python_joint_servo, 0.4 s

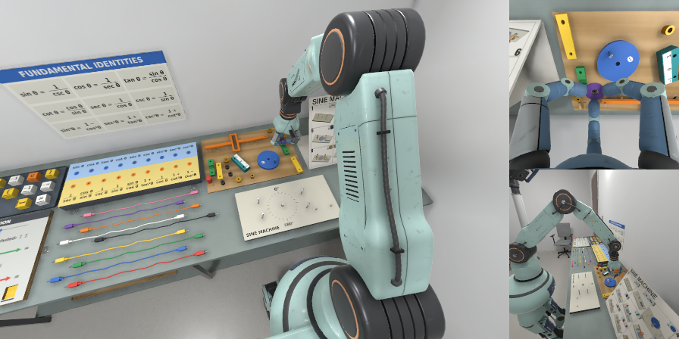R joints 5 41 94 0 37 -65, 552 -50 118, 6 -1 -100, 50 86 2, 23, tips 0 -20 133, 19 11 132, -15 8 132. Torso joints 319. Base. Camera 37 193 758, 53 -13 -84, -24 -97 0
arm.servo_j([0.088, 0.710, 1.644, 0.006, 0.651, -1.134])
arm.gripper.move(0.023)
arm.move_thumb(0.000, -0.020, 0.133)
arm.move_index(0.019, 0.011, 0.132)
arm.move_middle(-0.015, 0.008, 0.132)
torso.move(0.319)
base.move(0.000, 0.000, 0.000)

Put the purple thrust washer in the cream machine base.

arm.servo_j([0.039, 0.454, 2.054, -0.003, 0.513, -1.078])
arm.gripper.move(0.019)
arm.move_thumb(0.000, -0.019, 0.132)
arm.move_index(0.016, 0.010, 0.131)
arm.move_middle(-0.014, 0.008, 0.132)
